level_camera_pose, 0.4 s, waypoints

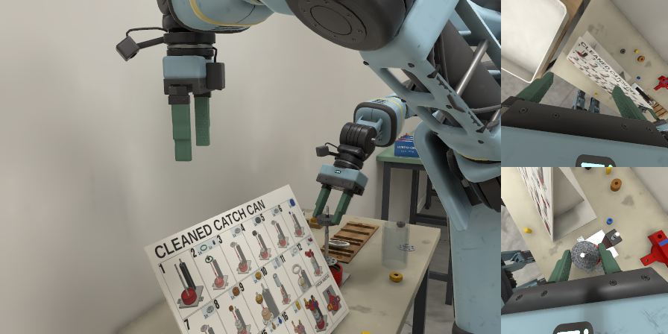R 177 347 1018, -41 85 -34, -64 0 77, 48. L -82 104 631, 0 100 0, 10 0 99, 110. Base. Camera 515, 0 21 98, 100 2 0
R544587505459585466436500577048 L479526408500600500510500599110 B500500500

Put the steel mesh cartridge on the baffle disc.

R544602505459585466436500577045
